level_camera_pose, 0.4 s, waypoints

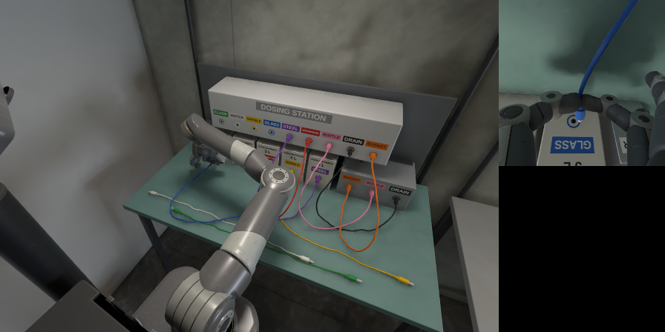R -193 760 934, 8 92 39, -95 -5 32, 0, tips 0 -13 159, 30 94 177, 0 7 161, -30 94 177. Base. Camera 1648, -1 65 76, 100 2 0
R452690484508592539405495532000t500500500i500500500m500500500r500500500 B500500500

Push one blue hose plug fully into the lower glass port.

R455693486508592539405495532000t500511493m500481487
